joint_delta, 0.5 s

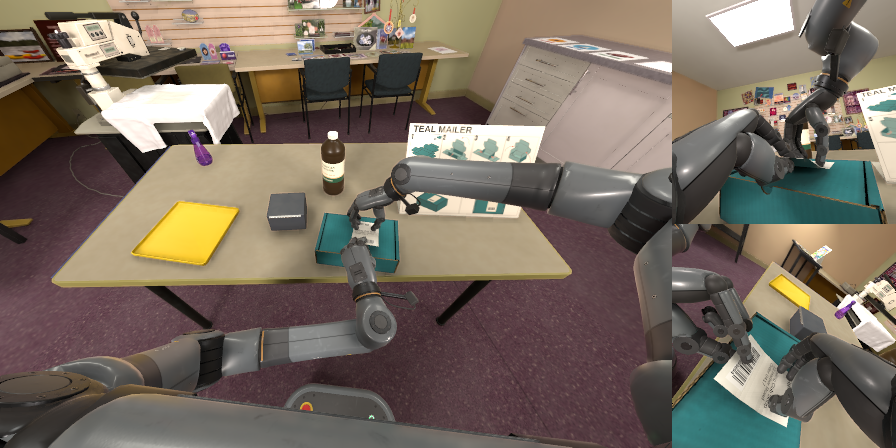R joints 82 53 -89 95 117 -41 -37, 571 -36 805, -4 1 -100, 15 99 0, 32, tips 17 21 123, 26 71 124, 6 69 123, -15 72 121. L joints 21 16 -74 92 -69 -92 128, 497 -30 816, 88 -6 -47, -43 -54 -73, 0, tips 17 -39 123, 24 -50 124, 6 -45 64, -14 -42 57. Torso joints 557. Base. Head 6 49. Camera 125 7 1309, 66 6 -75, 10 -100 0

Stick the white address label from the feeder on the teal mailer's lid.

R490495499491503501490481t500506500i500497500m500500501r500500500 L500499502509501499490500t500502500i500496501m500500500r500501501 T499 B500500500 E499500
